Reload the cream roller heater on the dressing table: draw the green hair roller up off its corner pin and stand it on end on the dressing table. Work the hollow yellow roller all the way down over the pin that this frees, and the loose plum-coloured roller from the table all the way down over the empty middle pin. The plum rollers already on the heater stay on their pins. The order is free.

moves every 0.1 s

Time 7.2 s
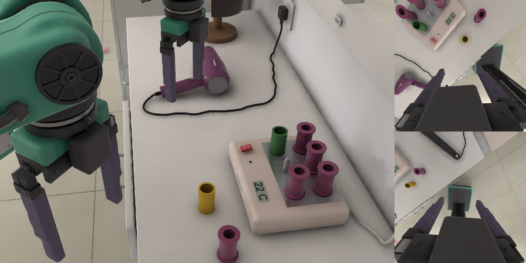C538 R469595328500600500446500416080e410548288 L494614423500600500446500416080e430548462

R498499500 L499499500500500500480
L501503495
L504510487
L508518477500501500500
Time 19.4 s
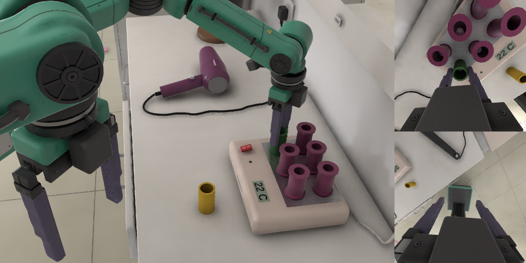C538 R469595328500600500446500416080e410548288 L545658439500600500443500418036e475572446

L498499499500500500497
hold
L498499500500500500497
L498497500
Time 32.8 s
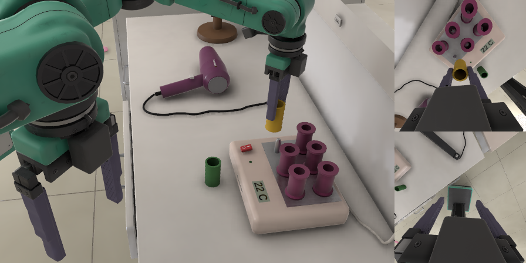C538 R469595328500600500446500416080e410548288 L542638437499600499443499418035e469571453

L510505507
hold
hold
hold
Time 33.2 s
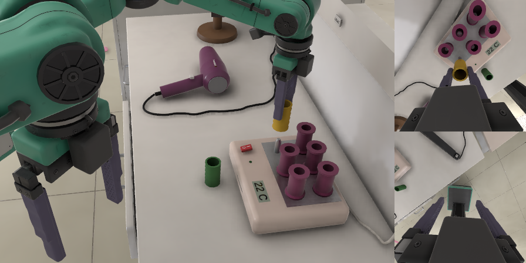C538 R469595328500600500446500416080e410548288 L545640439499600500443499418035e471570450

hold
hold
hold
L497499500
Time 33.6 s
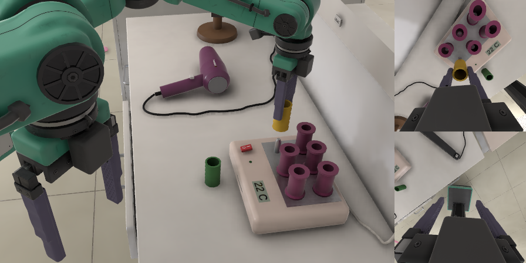C538 R469595328500600500446500416080e410548288 L545640439500600500443500418035e471570450

L497499500
hold
L498499500
hold
L498506500
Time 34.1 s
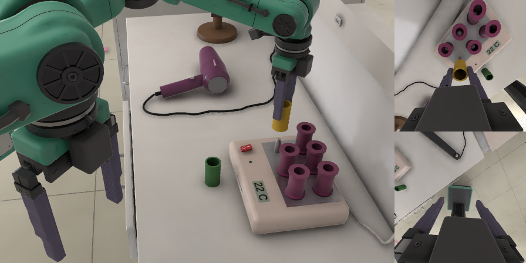C538 R469595328500600500446500416080e410548288 L545640439500600500443500418035e471570450

L499519500
L499528500
L499530500
L498526500500500499500
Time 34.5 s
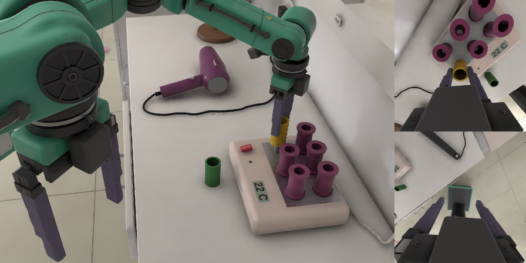C538 R469595328500600500446500416080e410548288 L545653439499600500443500418035e473572448

L498519500
L498513500
L499508499
L499504499500501500515
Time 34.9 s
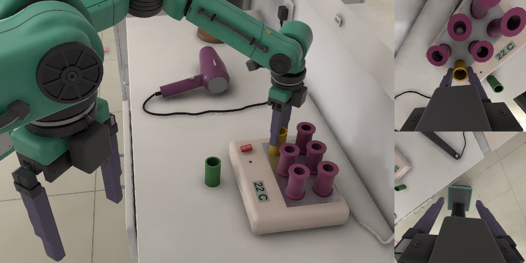C538 R469595328500600500446500416080e410548288 L545658439500600500443500418035e475573447

hold
hold
hold
hold
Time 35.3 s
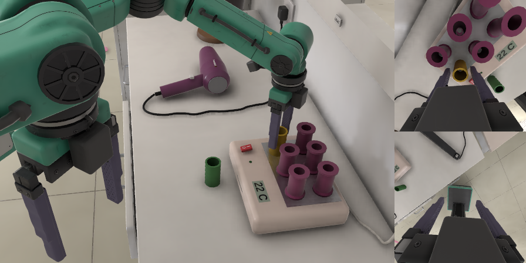C538 R469595328500600500446500416080e410548288 L545659439500600500443500418050e475573447

hold
hold
hold
hold
L498498500
